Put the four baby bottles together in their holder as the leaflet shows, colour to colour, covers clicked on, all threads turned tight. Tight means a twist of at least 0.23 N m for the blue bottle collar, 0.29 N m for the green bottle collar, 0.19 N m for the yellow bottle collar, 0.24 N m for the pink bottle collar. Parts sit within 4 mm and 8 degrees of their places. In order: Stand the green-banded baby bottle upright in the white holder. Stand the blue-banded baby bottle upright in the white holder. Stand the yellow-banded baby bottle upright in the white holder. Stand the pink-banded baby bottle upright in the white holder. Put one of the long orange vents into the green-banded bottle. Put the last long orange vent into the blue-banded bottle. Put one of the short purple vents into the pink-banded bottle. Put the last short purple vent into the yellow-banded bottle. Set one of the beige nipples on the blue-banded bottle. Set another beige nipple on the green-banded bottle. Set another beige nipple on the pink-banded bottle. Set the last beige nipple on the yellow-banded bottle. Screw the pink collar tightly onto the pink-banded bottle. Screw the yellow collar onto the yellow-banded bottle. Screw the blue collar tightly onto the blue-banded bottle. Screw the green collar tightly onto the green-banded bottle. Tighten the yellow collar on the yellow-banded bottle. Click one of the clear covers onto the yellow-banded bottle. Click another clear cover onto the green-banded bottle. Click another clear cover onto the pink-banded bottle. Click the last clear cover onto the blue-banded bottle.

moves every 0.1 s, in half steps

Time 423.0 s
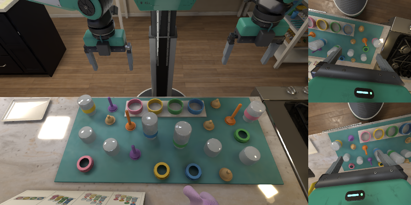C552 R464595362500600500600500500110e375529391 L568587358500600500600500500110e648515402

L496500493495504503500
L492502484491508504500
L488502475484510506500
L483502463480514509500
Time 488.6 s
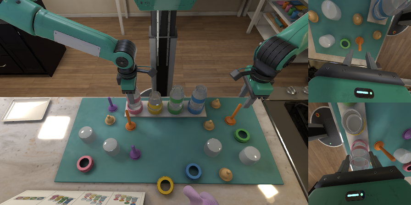C552 R475637365501600499499499400059e390545379 L582627351499600500499500600040e653545404

hold
hold
hold
R497498502
hold
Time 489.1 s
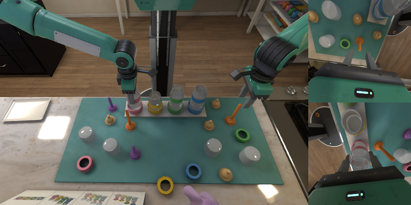C552 R475637365501600500499500400059e390545379 L582627351499600500499500600040e653545404

hold
hold
R498518504 L497518502499500498500
R494536506 L495538503
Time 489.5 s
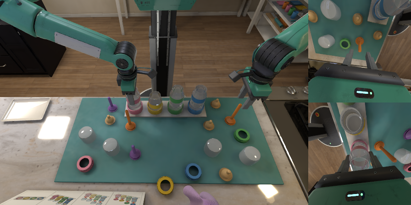C552 R475640365501600500499500400059e390546379 L581630351500600500499500600040e652546403

R496540505 L495548503
R499532503499500498500 L497548502
R499524503 L499536503
R498518504 L499522503
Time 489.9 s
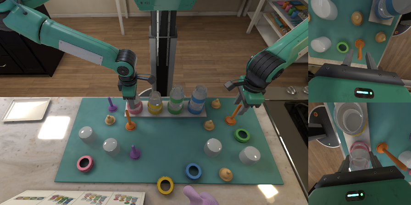C552 R475647365501600499499499400059e391551379 L581639351500600500499500600040e651550402

R498510504 L499508503
hold
hold
L499498503500500500467
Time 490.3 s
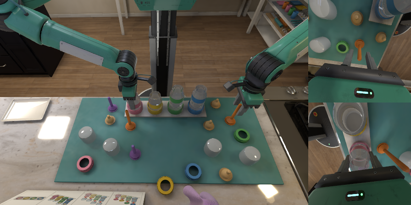C552 R475648366501600499499499400059e391551379 L581640351500600500499500600040e650551402

hold
hold
L498498501
hold
hold
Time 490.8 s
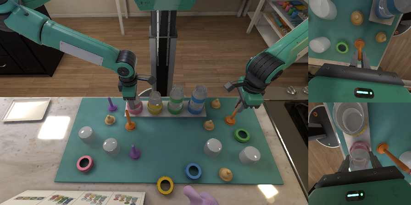C552 R475648366501600499499499400059e391551379 L581640351500600500499500600011e650551402

R498500501500500500518
hold
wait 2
R499498503
hold
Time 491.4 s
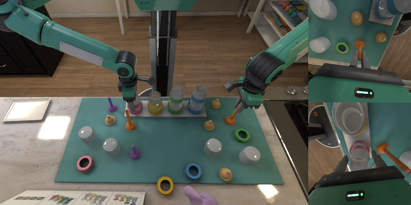C552 R474648365501600500499500400077e391552379 L581640351500600500499500600011e650551402

R499488503 L499486503
R499470503 L498468504
R498446501499500498500e489464502 L493444504499500503500
R501424502499500496500 L486420504500500507500
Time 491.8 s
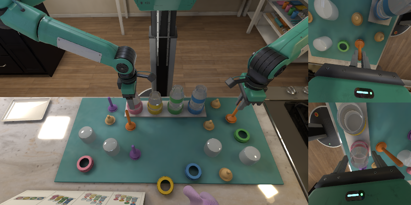C552 R475644366502600499500499400077e390548379 L581636351500600500499500600011e652549403

R504420499499500488500 L476406507501500516500e514468514
R508432497499500477500 L461404510501500526500e513470515
R511448498500500468500 L449412510501500531500
R511458498501500466500 L445426511502500535500
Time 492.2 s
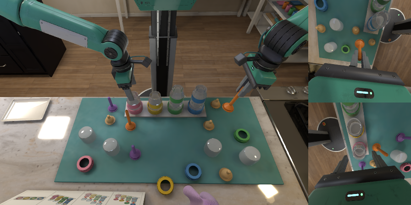C552 R476627365517599499499499400077e381542385 L573614352482598499499500600011e655543407

R511464495500500464500 L445440511501500538500
R511466495499500462500 L446452510501500538500
R512464497499500462494 L445458511501502538500
R512462497499500462500 L445462511500502536500
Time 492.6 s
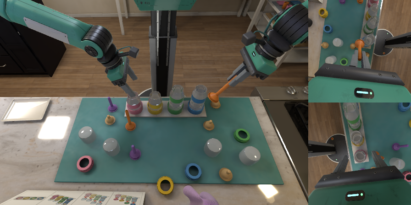C552 R479619364543590500500500400073e371544396 L561603353456590500500500600011e657543410

R512462497499500462500 L446466512500500536500
R512462497500500464500 L446470512501500538500
R512462497500500464500 L447474511501500538500e499516503
R512460497499500462500 L448474509501500538500
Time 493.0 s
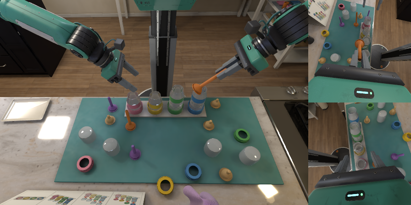C552 R482611362566575500500500400071e365548404 L549597355434575500500500600011e658547412

R509460496497500463500 L447474511503500537500
R509460496497500463500 L447476511501500538500
R511460498500500464500 L449476510500500536500
R511460498500500464500 L449474510500500536500
